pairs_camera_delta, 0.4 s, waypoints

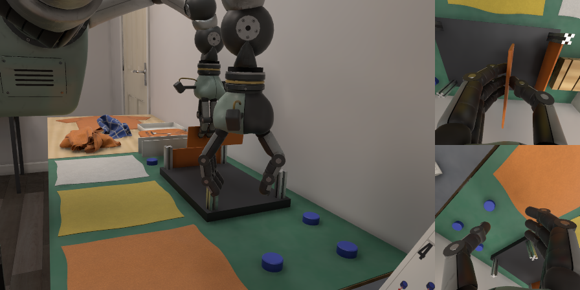R 37 61 547, -2 97 24, -99 -6 15, 59, tips 0 -39 145, 23 38 147, 0 38 147, -23 38 147. L -27 -38 908, -3 97 23, -44 -22 87, 0, tips 0 9 144, 23 -6 146, 0 -6 147, -23 -7 147. Base. Camera 330, 4 -97 -23

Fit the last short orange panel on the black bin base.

R: grip=+1 index index_x=+0 index_y=+0 index_z=+0 middle middle_x=+0 middle_y=+0 middle_z=+1 ring ring_x=+0 ring_y=+0 ring_z=+0 | L: position x=+61 y=+41 z=-146 rotation rx=-0.1 ry=+0.0 rz=+0.1 grip=+1 thumb thumb_x=+0 thumb_y=-27 thumb_z=-17 index index_x=+0 index_y=+18 index_z=-9 middle middle_x=+0 middle_y=+18 middle_z=-10 ring ring_x=+0 ring_y=+17 ring_z=-8 | base forward=+0 left=+0 turn_left=+0.0
